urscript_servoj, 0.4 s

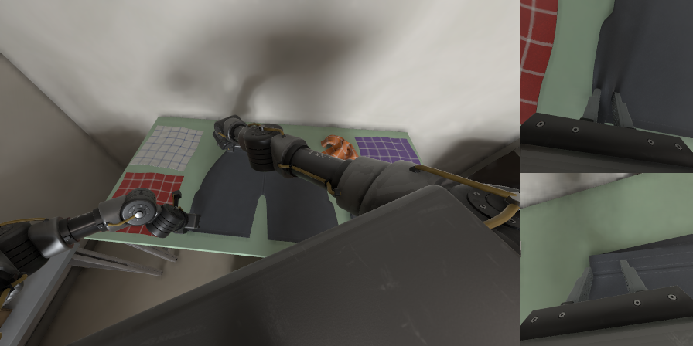R joints 66 -11 -91 9 -39 -30 -53, 749 -146 836, 51 -26 -82, -46 -89 0, 50. L joints 58 28 -96 107 -58 -47 -53, 447 124 817, 31 -16 -94, -46 -89 0, 22. Torso joints 834. Base. Head -22 56. Camera 115 -26 1518, 52 -21 -83, -37 -93 0
servoj([1.1482, -0.1898, -1.5916, 0.1508, -0.6867, -0.5300, -0.9311]) # right
rq_move(138) # right
servoj([1.0206, 0.4921, -1.6796, 1.8692, -1.0098, -0.8159, -0.9277]) # left
rq_move(204) # left
set_torso([0.834])
set_base([0.000, 0.000, 0.0000])
set_head([-0.3830, 0.9759])

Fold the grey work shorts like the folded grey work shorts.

servoj([1.1467, -0.1900, -1.5743, 0.1474, -0.6787, -0.5386, -0.9492]) # right
servoj([1.0158, 0.4806, -1.6815, 1.8649, -1.0134, -0.8218, -0.9198]) # left
rq_move(222) # left
